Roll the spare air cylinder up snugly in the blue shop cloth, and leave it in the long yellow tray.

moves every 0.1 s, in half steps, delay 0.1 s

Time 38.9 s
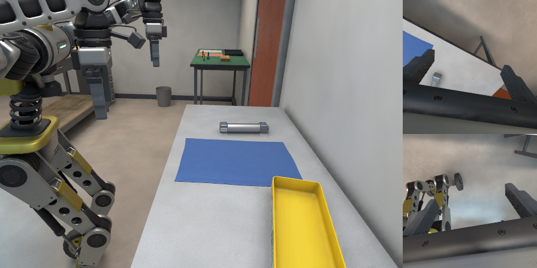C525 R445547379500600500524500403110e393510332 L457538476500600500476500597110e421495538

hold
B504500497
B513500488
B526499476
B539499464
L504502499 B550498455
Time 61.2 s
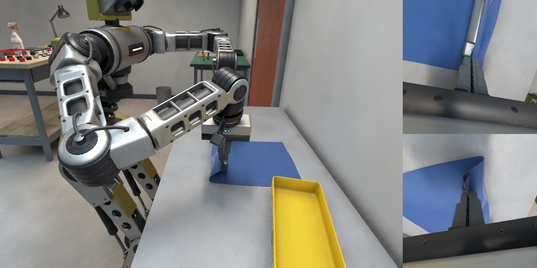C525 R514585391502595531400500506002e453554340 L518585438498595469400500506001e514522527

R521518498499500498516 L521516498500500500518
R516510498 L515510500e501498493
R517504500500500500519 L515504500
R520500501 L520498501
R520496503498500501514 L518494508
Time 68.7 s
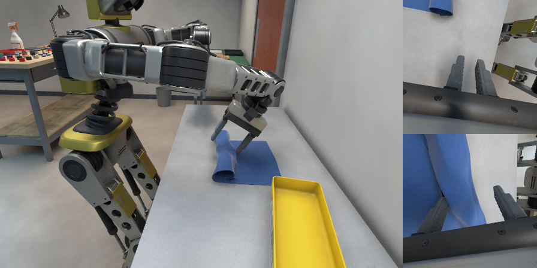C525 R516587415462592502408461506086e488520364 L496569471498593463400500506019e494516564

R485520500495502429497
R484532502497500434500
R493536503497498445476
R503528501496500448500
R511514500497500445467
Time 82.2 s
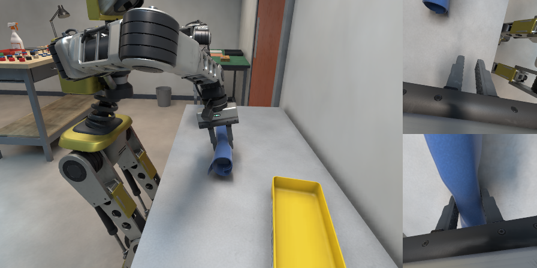C525 R516587413521598499402521507036e477509352 L497568471498593463400500506019e493516564

R532446442500504500500e463478472
R538456429500506500500e463486472
R542472418500506500500e465500473
R545484415500504500500e471506477
R546494412500506500500
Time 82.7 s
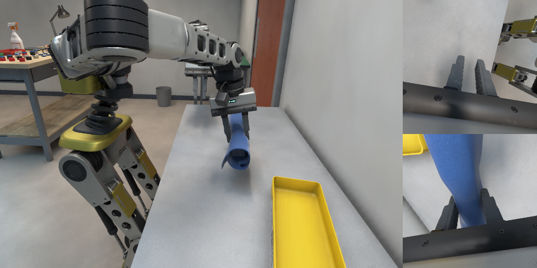C525 R525574396521598498403521510036e467505344 L497569471498593463400500506019e494516564

R546496410499506498500
R546500410499506498500
R548498411499506498500
R548498411
R546498412500504500500
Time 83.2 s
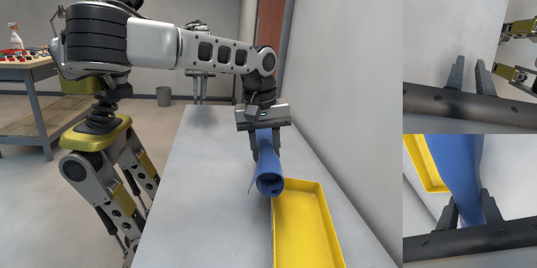C525 R539574369521598497403521515036e463509340 L497568471498593463400500506019e493516564

R546498412500506500500
R546498412497506499500
R546498412497506499500
R545500415499506498500
R539510421500506500500
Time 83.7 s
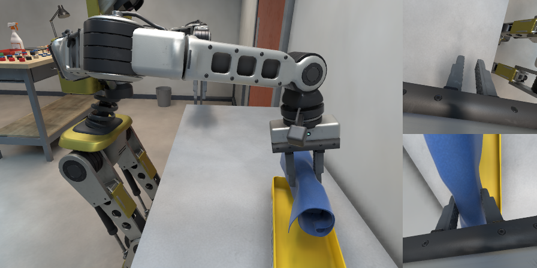C525 R552574345520598496404520520036e470513345 L497568471498593463400500506019e494516564

R535514432
R526514453499502498500
R515512472499502498500
R506506487
R503500497
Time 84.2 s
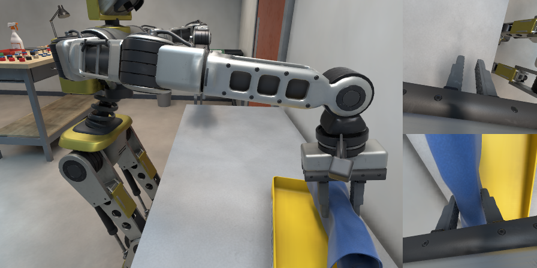C525 R559578332520598496405521522036e478518351 L497569471498593463400500506019e494516564

hold
hold
hold
hold
hold
R498506501
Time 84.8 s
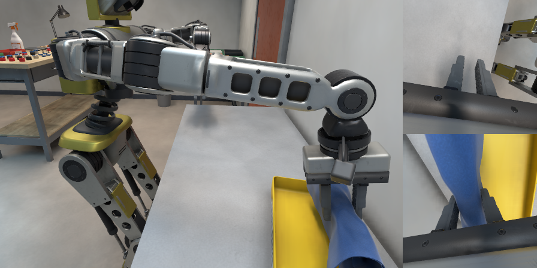C525 R559578332520598496405521523036e478519351 L497569471498593463400500506019e494516564

R496514502
R492524501
R486528503
R476526505500502500500
R466520507e466490469
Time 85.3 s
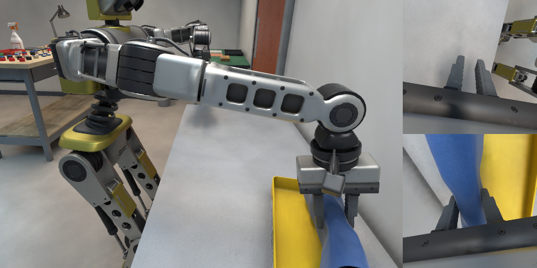C525 R556585332520598495405521523036e475520348 L497569471498593463400500506019e494516564

R467518509
R467520509
R467520509
R469516508
R479516506
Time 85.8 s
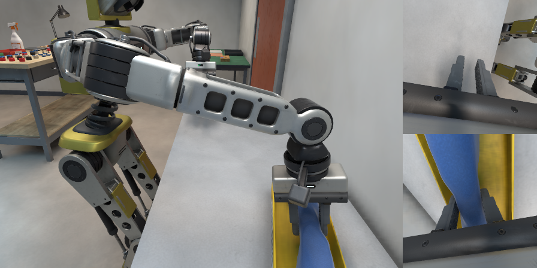C525 R547590335520598495405521523036e466519341 L497568471498593463400500506019e493516564

R490520502
R498520501
R500512500
R503504501
hold
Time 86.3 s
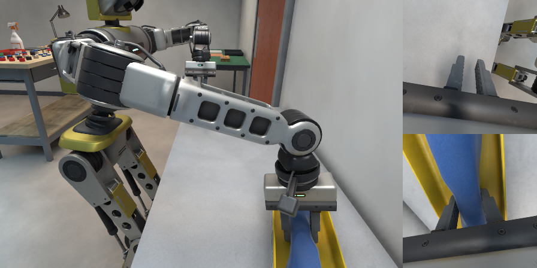C525 R546594335520598495405521523036e465521340 L497568471498593463400500506019e493516564

hold
hold
R500500500500500500512
hold
hold
hold
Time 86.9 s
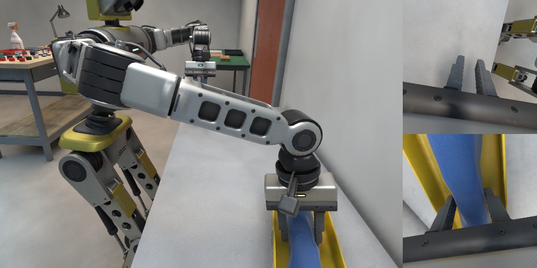C525 R546594335520598496405521523048e466521340 L497569471498593463400500506019e494516564

R498496501
R496486502
R494470500
R494452500
R484438504
R471432508
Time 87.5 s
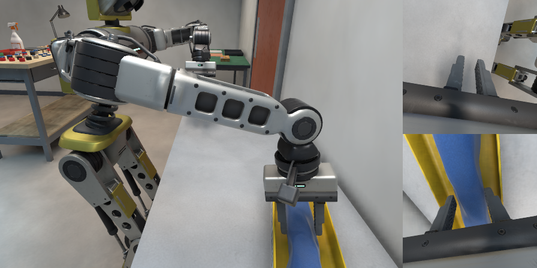C525 R545586335520598496405521523048e462517338 L497569471498593463400500506019e493516564

R454432510
R442434513
R445444514e444478479
R459460510
R476478505
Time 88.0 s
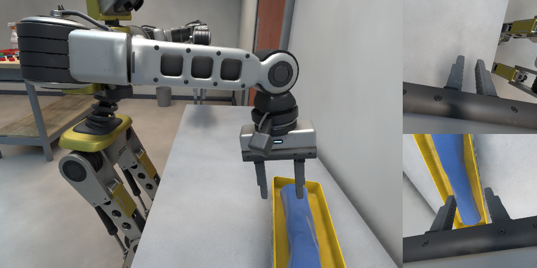C525 R533570338521598495405521523048e450511333 L496568471498593463400500506019e493516564

R490492502
hold
hold
hold
hold
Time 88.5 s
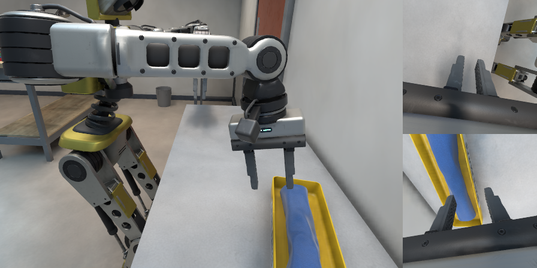C525 R530567339520598496405521523048e447511332 L497569471498593463400500506019e494516564

hold
hold
hold
hold
hold
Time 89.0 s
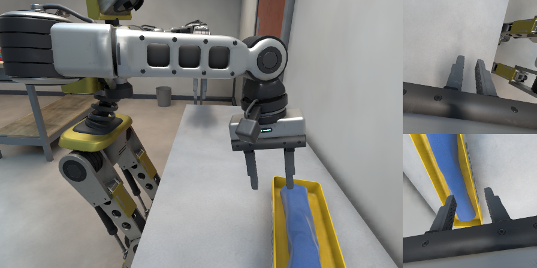C525 R530567339520598496405521523048e447511332 L497568471498593463400500506019e493516564

done
